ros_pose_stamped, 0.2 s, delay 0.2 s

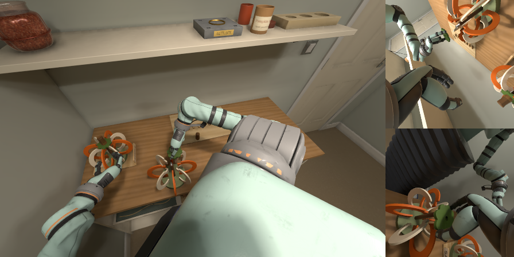R 281 -308 215, 23 5 -97, -20 98 0, 37, tips 12 8 104, 13 78 106, 5 38 53. L 410 -109 306, 90 -36 -25, 38 93 2, 35, tips 12 -15 104, 18 -63 105, 3 -63 105. Base. Head -57 49. Camera 34 -67 750, 36 -55 -76, -84 -55 0
right_pose: {position: {x: 0.2813, y: -0.3085, z: 0.2154}, orientation: {x: -0.097, y: 0.988, z: 0.013, w: 0.120}}
right_gripper: {position: 0.0368}
right_thumb: {thumb_x: 0.0123, thumb_y: 0.0082, thumb_z: 0.1044}
right_index: {index_x: 0.0131, index_y: 0.0776, index_z: 0.1061}
right_middle: {middle_x: 0.0053, middle_y: 0.0376, middle_z: 0.0532}
left_pose: {position: {x: 0.4104, y: -0.1093, z: 0.3058}, orientation: {x: 0.158, y: 0.775, z: -0.112, w: 0.602}}
left_gripper: {position: 0.0353}
left_thumb: {thumb_x: 0.0125, thumb_y: -0.0151, thumb_z: 0.1042}
left_index: {index_x: 0.0177, index_y: -0.0633, index_z: 0.1051}
left_middle: {middle_x: 0.0035, middle_y: -0.0629, middle_z: 0.1050}
base: {forward: 0.0000, left: 0.0000, turn_left: 0.000}
head: {pan: -0.994, tilt: 0.855}

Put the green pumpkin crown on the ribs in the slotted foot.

right_pose: {position: {x: 0.2826, y: -0.2796, z: 0.1933}, orientation: {x: -0.262, y: 0.957, z: 0.037, w: 0.118}}
right_gripper: {position: 0.0214}
right_thumb: {thumb_x: 0.0136, thumb_y: 0.0194, thumb_z: 0.1038}
right_index: {index_x: 0.0131, index_y: 0.0655, index_z: 0.1067}
right_middle: {middle_x: 0.0053, middle_y: 0.0371, middle_z: 0.0539}
left_pose: {position: {x: 0.4107, y: -0.1092, z: 0.3055}, orientation: {x: 0.158, y: 0.775, z: -0.112, w: 0.602}}
left_gripper: {position: 0.0356}
left_thumb: {thumb_x: 0.0124, thumb_y: -0.0149, thumb_z: 0.1042}
left_index: {index_x: 0.0177, index_y: -0.0634, index_z: 0.1051}
